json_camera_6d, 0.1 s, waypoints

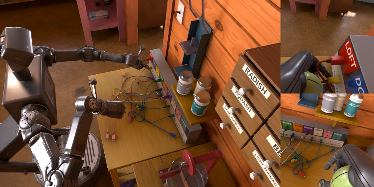R -108 77 1051, -3 28 96, 100 -3 4, 12, tips 15 28 124, 15 66 125, 7 44 74, -10 40 66, -22 40 59. L 53 -177 1512, 72 40 57, 38 46 -80, 1, tips 10 -36 123, 16 -59 126, 7 -45 63, -10 -43 56, -22 -41 51. Base. Camera 1125, 1 -62 -78
{"right": {"position": [-0.108, 0.077, 1.051], "rotation": [-0.043, -0.959, 0.279, 0.999, -0.033, 0.038], "gripper": 0.012, "thumb": [0.015, 0.028, 0.124], "index": [0.015, 0.066, 0.125], "middle": [0.007, 0.044, 0.074], "ring": [-0.010, 0.040, 0.066], "little": [-0.022, 0.040, 0.059]}, "left": {"position": [0.053, -0.177, 1.512], "rotation": [0.580, -0.795, -0.179, 0.384, 0.460, -0.800], "gripper": 0.001, "thumb": [0.010, -0.036, 0.123], "index": [0.016, -0.059, 0.126], "middle": [0.007, -0.045, 0.063], "ring": [-0.010, -0.043, 0.056], "little": [-0.022, -0.041, 0.051]}, "base": [0.000, 0.000, 0.000]}

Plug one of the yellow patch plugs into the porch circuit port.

{"right": {"position": [-0.107, 0.078, 1.051], "rotation": [-0.035, -0.958, 0.285, 0.999, -0.025, 0.039], "gripper": 0.013, "thumb": [0.014, 0.027, 0.124], "index": [0.014, 0.067, 0.125], "middle": [0.007, 0.043, 0.073], "ring": [-0.010, 0.040, 0.066], "little": [-0.022, 0.040, 0.059]}, "left": {"position": [0.055, -0.177, 1.511], "rotation": [0.581, -0.791, -0.192, 0.361, 0.462, -0.810], "gripper": 0.000, "thumb": [0.018, -0.065, 0.110], "index": [0.022, -0.026, 0.109], "middle": [0.007, -0.045, 0.063], "ring": [-0.010, -0.043, 0.056], "little": [-0.021, -0.041, 0.052]}, "base": [0.000, 0.000, 0.000]}
